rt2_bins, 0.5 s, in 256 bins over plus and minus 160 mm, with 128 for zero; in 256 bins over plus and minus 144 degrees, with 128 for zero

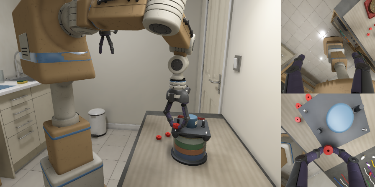R 267 -485 173, 0 0 -100, 6 -100 0, 18, tips 0 -17 145, 0 17 146. L 327 117 444, 0 0 -100, 0 -100 0, 126, tips 0 75 146, 0 -74 147. Base. Camera -247 -875 467, 63 73 -25, 76 -65 -2

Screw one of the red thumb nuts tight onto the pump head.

0 128 128 130 128 128 128 249 128 130 128 128 124 127 128 128 128 128 128 128 0 128 128 128 128 128 128 128 128 128
